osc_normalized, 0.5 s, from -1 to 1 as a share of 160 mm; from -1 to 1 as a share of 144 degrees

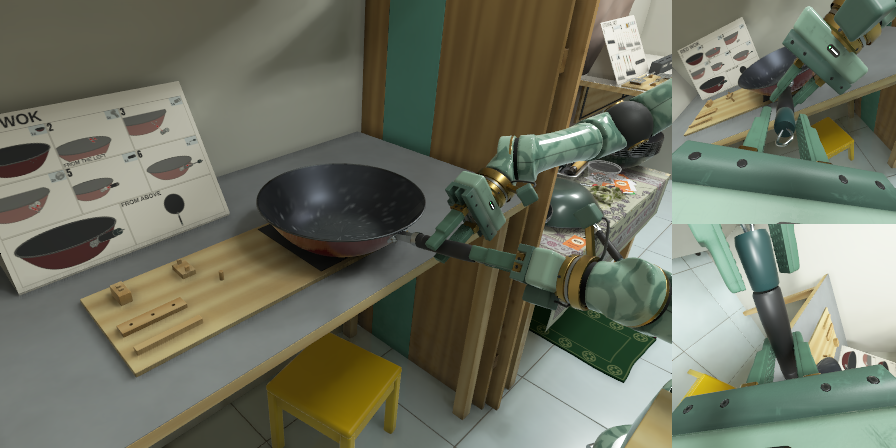R 621 97 103, 53 66 -53, 47 29 84, 23. L 552 143 128, 79 -56 -23, -58 -59 -55, 33. Base. Camera 624 791 537, 20 -84 -50, -97 -24 1

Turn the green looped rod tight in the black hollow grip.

[0.000, 0.000, 0.000, 0.000, 0.000, 0.000, 0.64, 0.003, 0.001, -0.003, -0.347, 0.247, 0.097, 0.39, 0.000, 0.000, 0.000]
